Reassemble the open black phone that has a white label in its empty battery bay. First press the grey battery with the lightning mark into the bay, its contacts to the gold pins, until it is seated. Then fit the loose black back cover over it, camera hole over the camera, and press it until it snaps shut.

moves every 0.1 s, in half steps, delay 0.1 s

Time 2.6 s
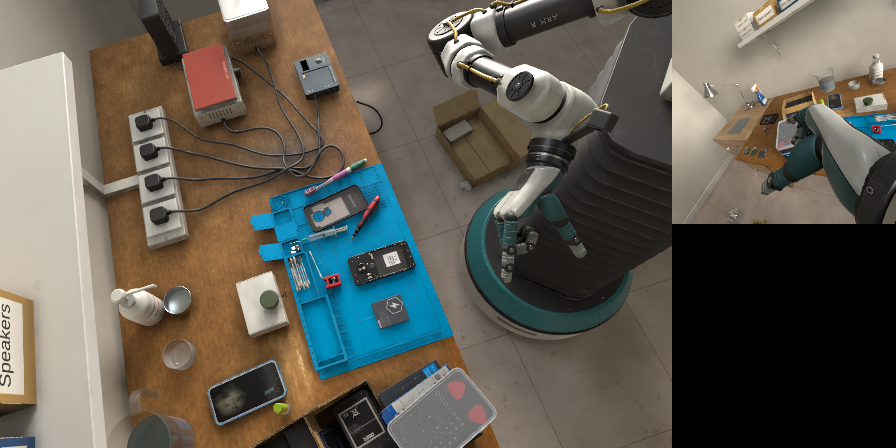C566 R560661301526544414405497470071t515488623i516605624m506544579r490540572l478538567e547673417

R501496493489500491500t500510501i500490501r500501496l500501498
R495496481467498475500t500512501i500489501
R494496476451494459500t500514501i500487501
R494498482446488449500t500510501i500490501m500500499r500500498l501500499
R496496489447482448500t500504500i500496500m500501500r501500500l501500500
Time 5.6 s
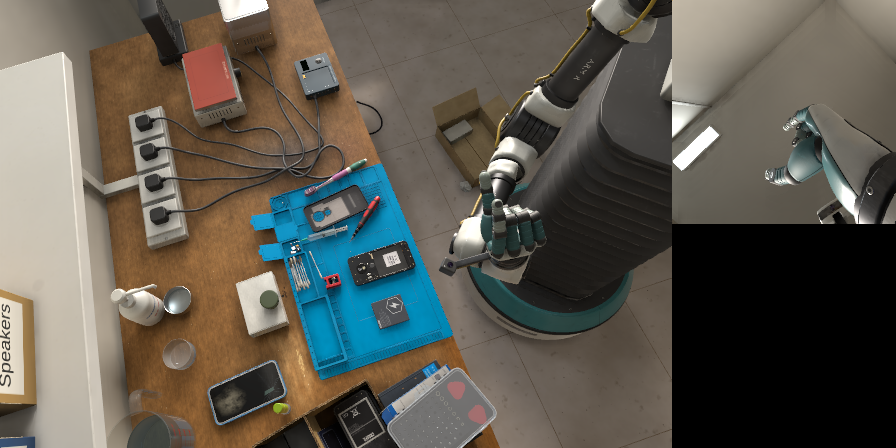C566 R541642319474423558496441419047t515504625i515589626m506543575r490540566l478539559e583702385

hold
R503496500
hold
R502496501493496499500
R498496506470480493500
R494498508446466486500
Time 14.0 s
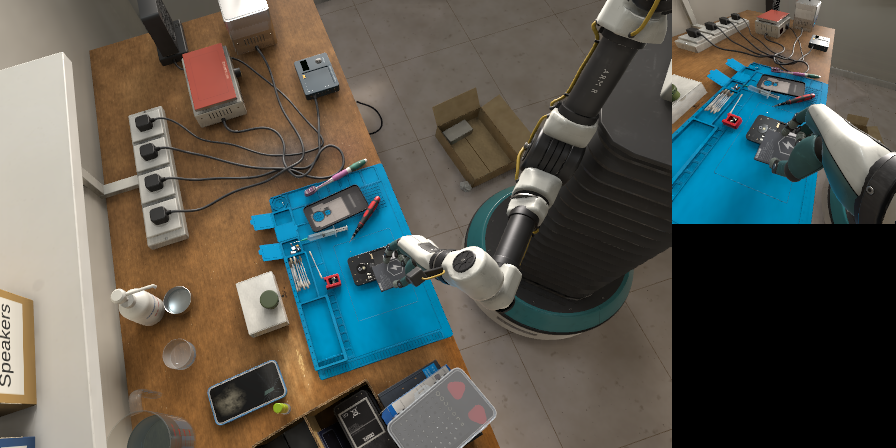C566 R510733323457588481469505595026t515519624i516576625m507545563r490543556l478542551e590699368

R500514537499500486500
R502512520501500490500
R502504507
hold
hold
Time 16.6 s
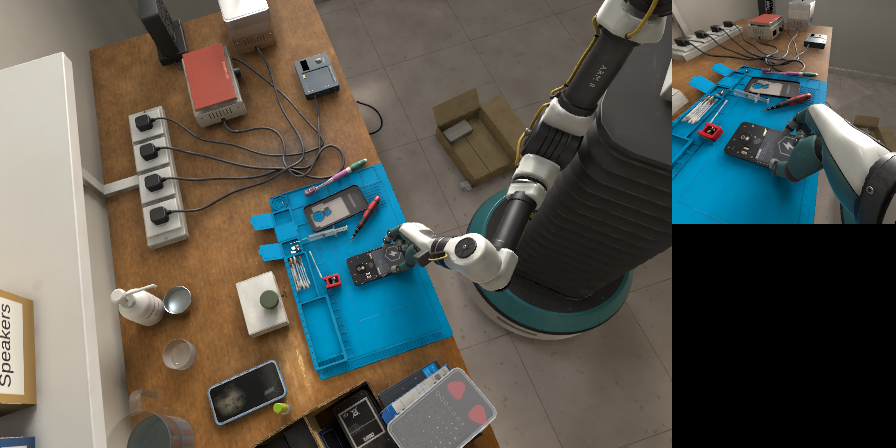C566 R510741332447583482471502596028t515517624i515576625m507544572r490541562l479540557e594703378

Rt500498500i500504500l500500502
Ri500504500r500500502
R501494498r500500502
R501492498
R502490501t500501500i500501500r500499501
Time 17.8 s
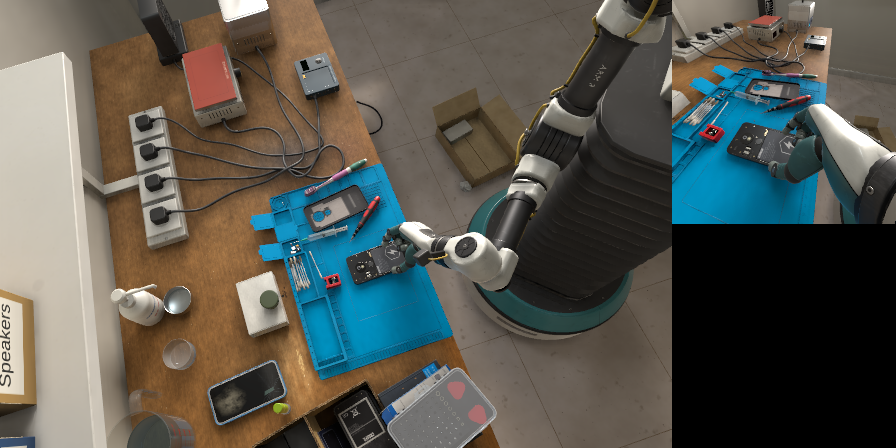C566 R510740332447583482471502596032t515514624i515579625m507543574r490540566l478539560e594703378

R502496504504496501500t500504500i500495500
R502496507t500503500i500497500
R502496507t500503500i500496500
R500498506t500503500
R502504501t500504500
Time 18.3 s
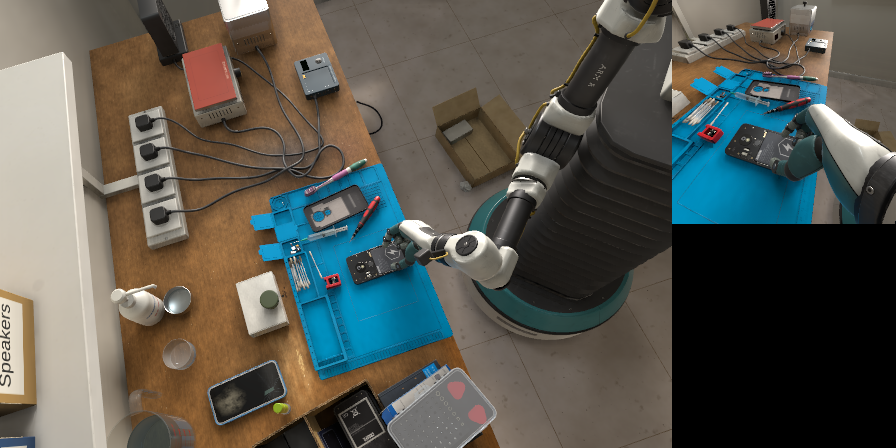C566 R510739334447583483469500595021t515521624i515572625m507543574r490540566l478539560e594704379

R502508501t500504499i500496499
R503508500t500510498i501490498m500500497r500501498l501500498
R502508501t500501500i500497500m499500500r500501500l501500500
Rt500504499i501495499m500500499r500500499l501500499
R502496501500500500500t499505499i500497499m500500497r500500497l500500497
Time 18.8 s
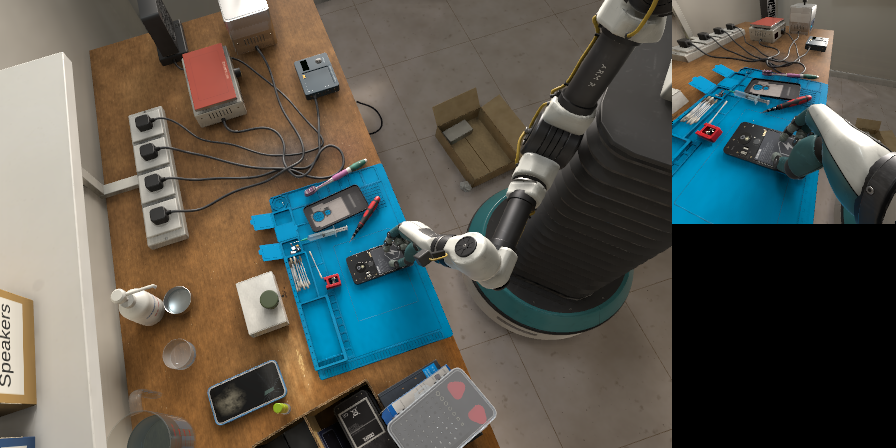C566 R510741334446583482469500595010t516528623i516563624m506543573r490541565l479539559e594704379

Rt499504499r500500497l500500497
Ri500499500m500500497r500500497
Rt500501500m500500497r500500497l501501498
Rm500500497l501501498
Rm500500497r500500497l500501498
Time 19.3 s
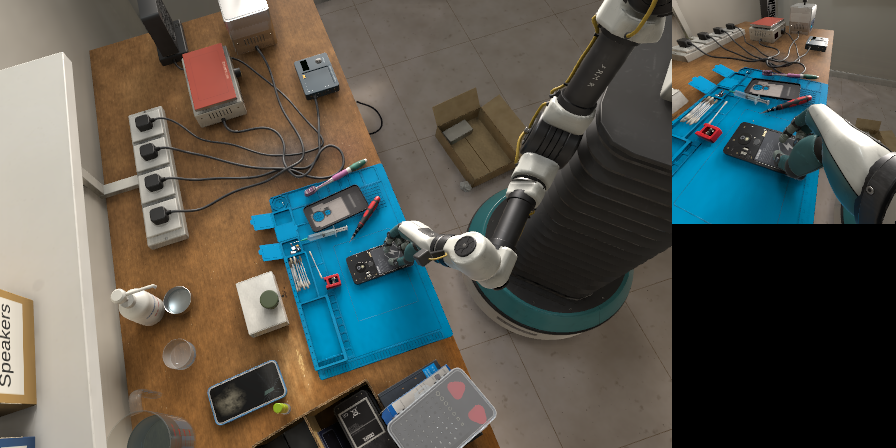C566 R510741334447583482469500595005t516532622i516561624m507543568r490540561l479540555e594704379

Rt499492502i499508502m500500503r500500502l500499502
R498478506500498500500t499480502i499520502m500500503l500499502
R491452516t499472501i499526501
R476440535501496498500t500479500m500500502r500500502l500500502
R462444554501494498500t500489500m500500505r500500502
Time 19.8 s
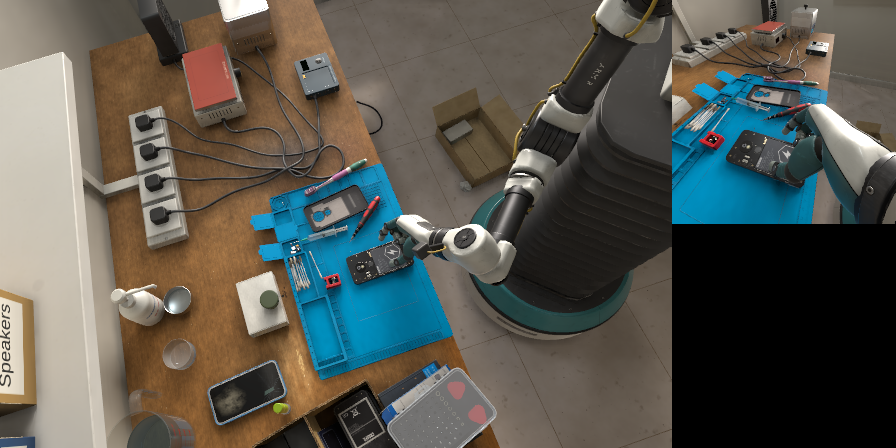C566 R508735336447583482468500595038t515510625i515583626m507543570r490540562l479539556e593704381

R452456569501494498500t500497500i500503500r500500502l500500502
R449470577501494498500r500500502l500500502
R444482579501494498500r500500502
R447492576501494498500
R452502569501494498500
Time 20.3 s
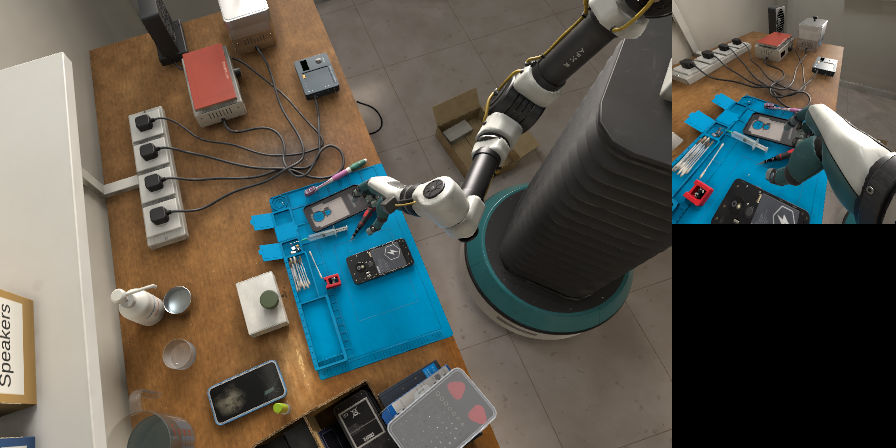C566 R494727355450584480462500593047t515504624i515589626m507543575r490540565l478539559e579701400

R459510562501494498500
R470520545501496498500
R480526530501496498500
R490520515
R499506504
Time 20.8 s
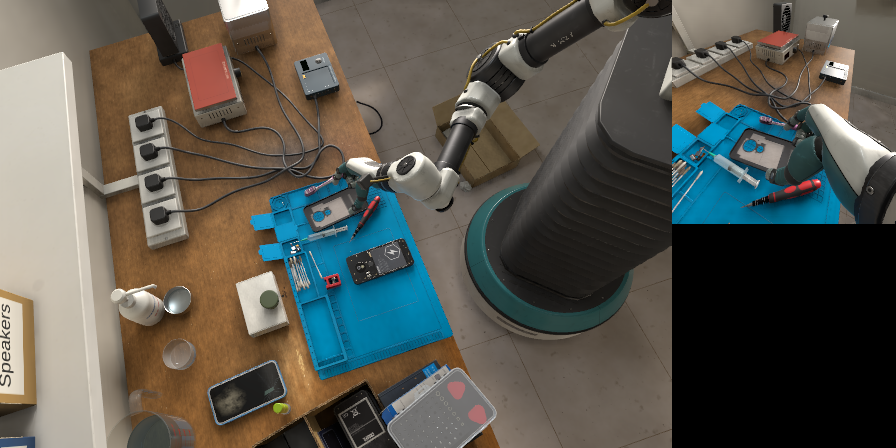C566 R485732368452585478458500591047t515504624i515589626m507543575r490540566l478539559e570695417

hold
hold
R495512496
R488528495500502500500
R491530495
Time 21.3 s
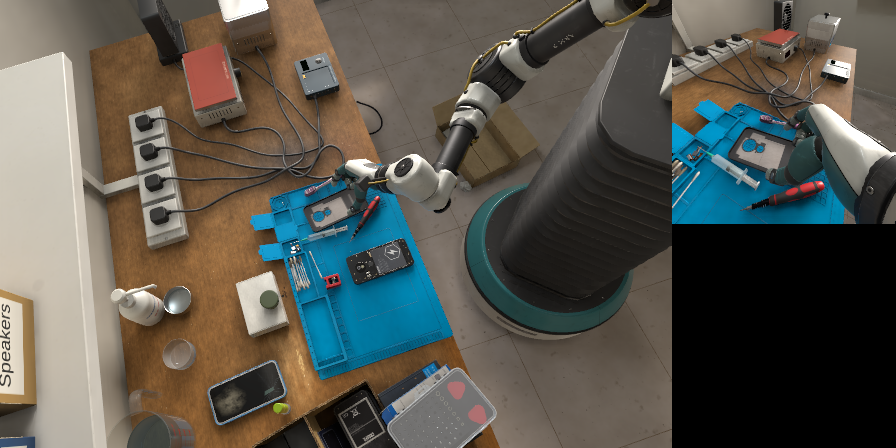C566 R484736368452585478458500591047t515504624i515589626m507543575r490540566l478539559e571695416

R495526496
R497520497499500502500
R498512499
hold
hold
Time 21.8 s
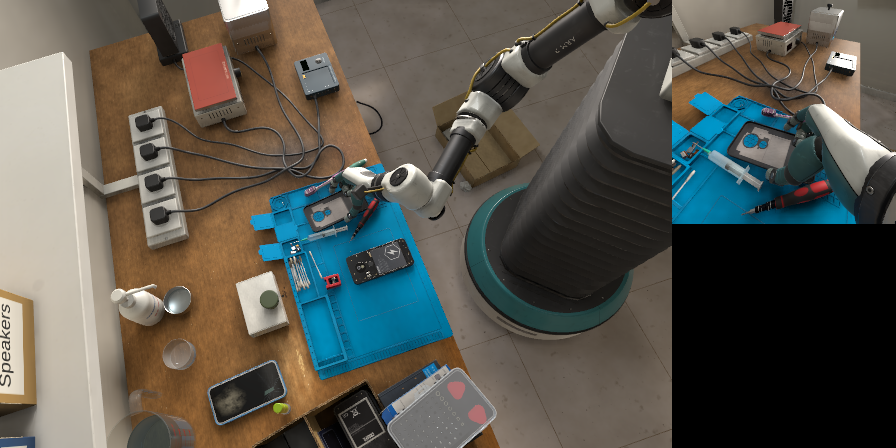C566 R482742368452585478459500591047t515504624i515589626m507543575r490540566l478539559e572697412

hold
R503498500t500505500i500496500
R503500500
Rt500505500i500496500
Rt500503500i500498500m500500499
R502500501t500507500i500494500m500500497r500500498l501500499
Rr500500497l501500497
Rt499508500i500492500m500500497
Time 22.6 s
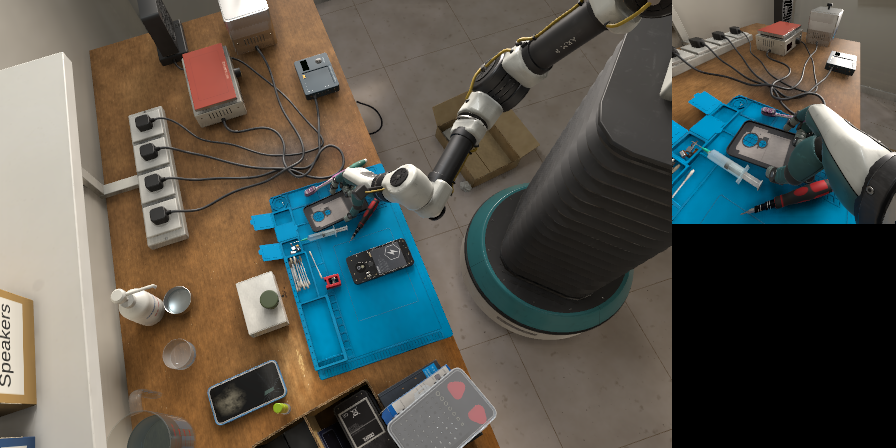C566 R482742368452585478458500591044t516506624i515587626m507543573r490540565l478539559e572697412

Rt499508500m500500497r500500497
Rt499507500i500492500m500500497l500501498
Rt499508500i500493500m500500497r500501497
R503500500500502497500t499509499i500493499m500500497l500500498
Rt499510499i500492499m500500497r500501497l500501498
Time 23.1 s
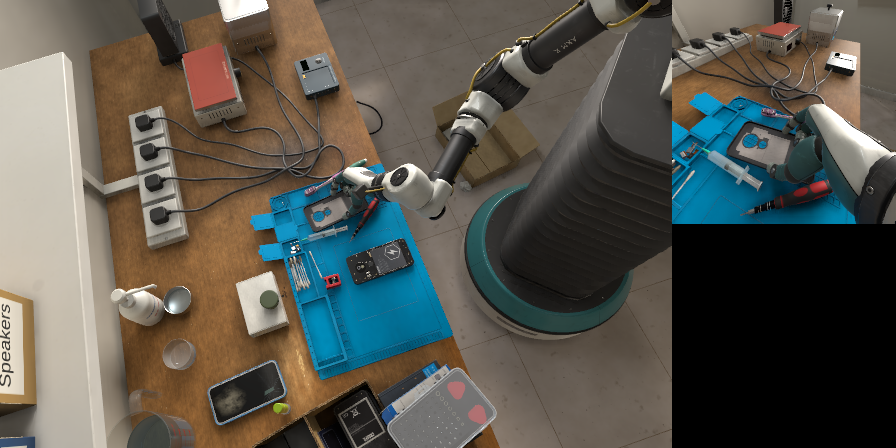C566 R482742368451584478458500591035t516512625i515581626m507543569r490540561l479540555e572697412

hold
R503500500500500500500i500491499m500500497r500501498l500501498
hold
Rm500501498r499501498l500501498
hold
hold
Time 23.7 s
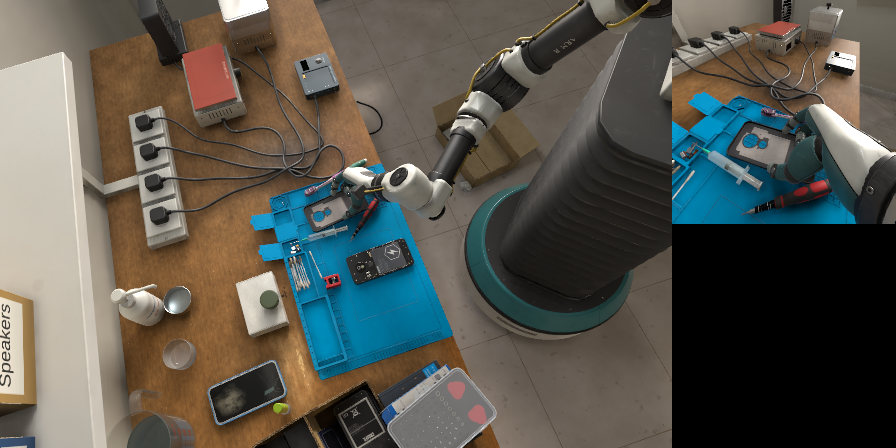C566 R482742368452585478459500591035t516512624i516581625m507544564r490542557l478542551e572697412

R500476500
R500452500501498498500
R504436493505482497500
R511436483508466494500
R519448474511452491500
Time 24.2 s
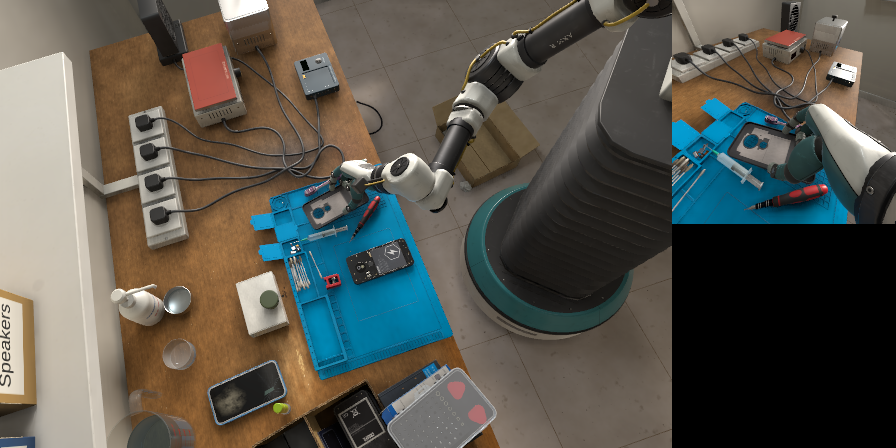C566 R483732367456586476451499587035t515512624i515581625m507544563r490542556l478542551e569694416

R525462467512442489500
R532474462509436489500
R539482454505434491500
R542492449500434494500
R545500446497434495500
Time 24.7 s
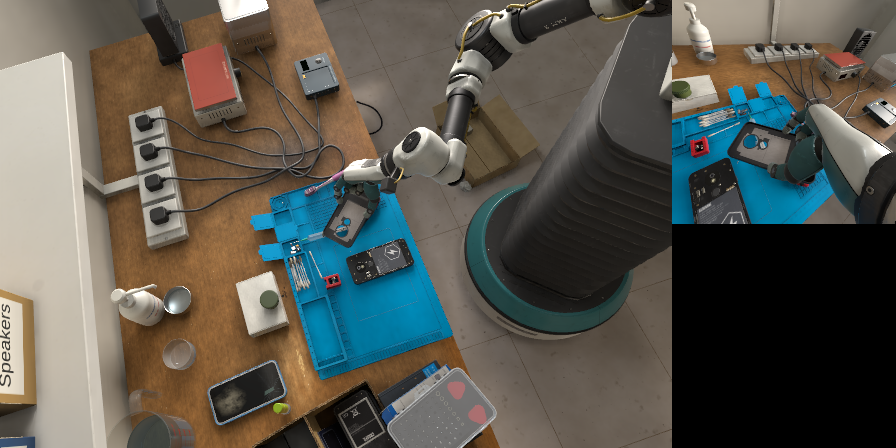C566 R491725357478591466415499552035t515512624i515581625m507544563r490542556l478542551e564686430

R546510445493432496500
R545518444488434498500
R540526450484436500500
R534532456482438500500
R527538468484454500500
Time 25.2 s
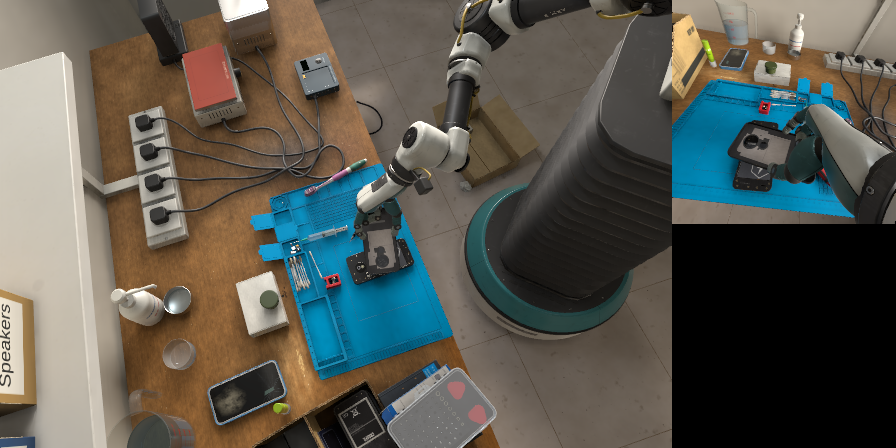C566 R505730341508588453401502486035t515512624i515581625m507544563r490542556l478542551e564680438

R519540474489474501500
R511536483494488500500
R506526492
R504512498
hold
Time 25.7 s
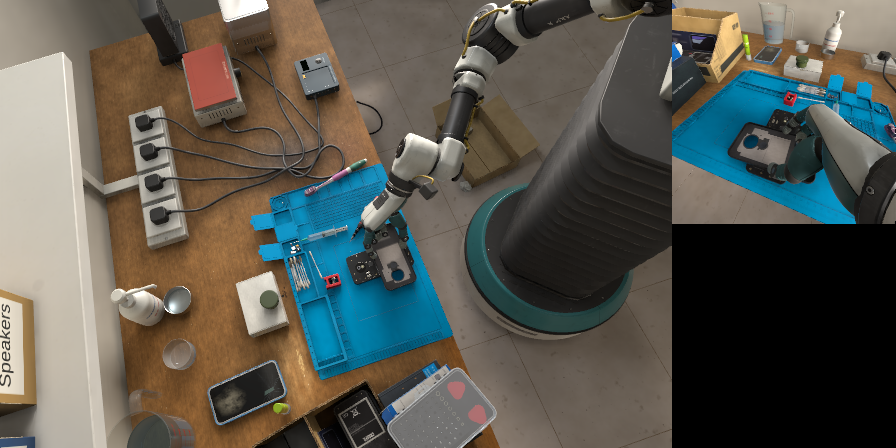C566 R508739337517585450405500468035t515512624i515581625m507544563r490542556l478542551e569686435

hold
R501498498
Rr500501500
Rt500504500i500497500m500500502r500500502l501499501
Rt500492501i500508501m500500506r500499504l501497503
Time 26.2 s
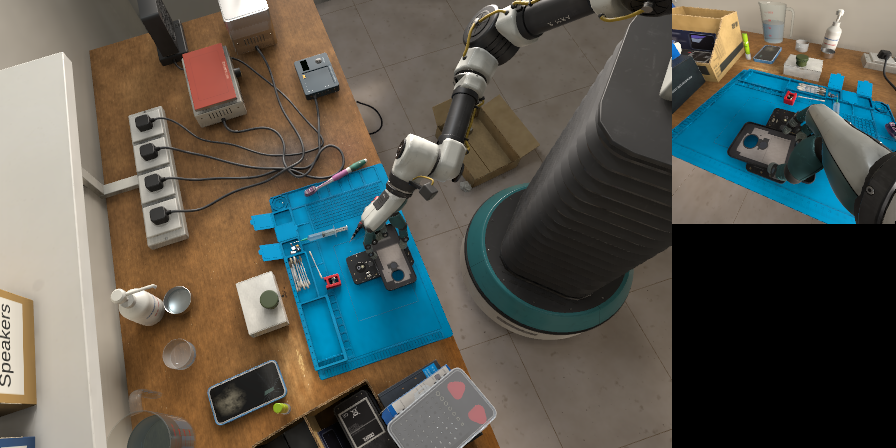C566 R509740337517585450405500468035t515512624i515581625m507544563r490542556l478542551e569687435

R500496500t500485500i500515500m500501508r500499506l501498505
Rt500484500i500515500m500500506r500499504
Rm500499505l500499503
Rr500500502l500500502
Rr500500502l500500502
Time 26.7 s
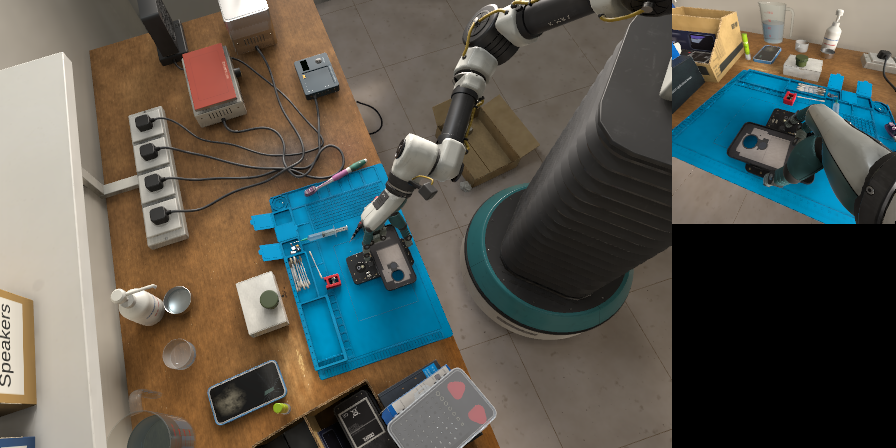C566 R508739337517585450405500468059t515496625i515597626m507544573r490541563l478539557e569686435

R503496500r500500502
R503492500r500500502l500500502
R502488501
R498488509r500499501
R493492518500498500500r500499501
R490496528l501500500
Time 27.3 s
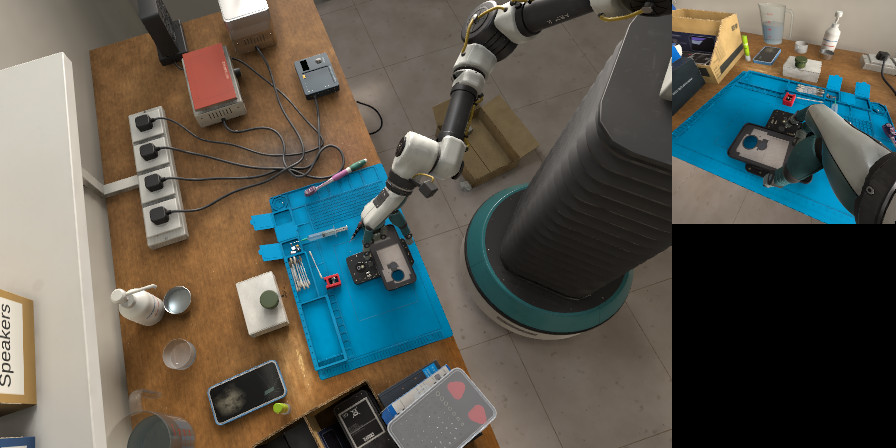C566 R508738338517585450405500468059t515496625i515597626m507543574r490541565l478539559e568685437

R487498534500498500500
R489502532
R491506526
R494510516
R498514509
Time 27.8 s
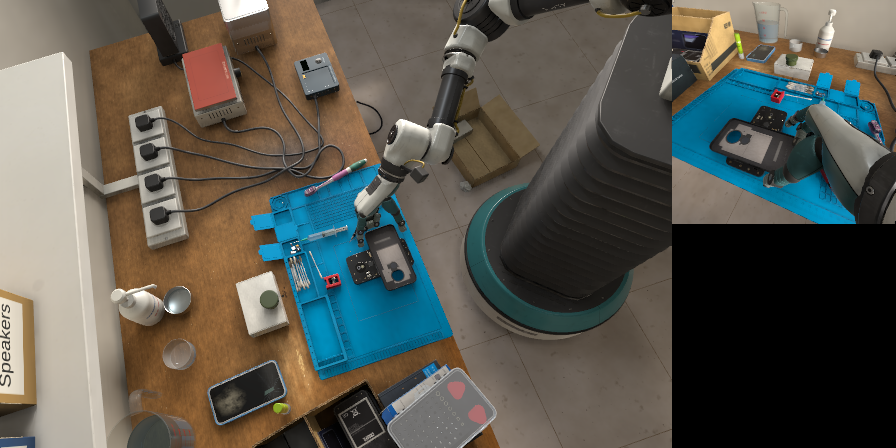C566 R505739346518585450406500467059t515496625i515597626m507543574r490540566l479539559e563676443

R502514501
R501510498
R501506498
hold
hold
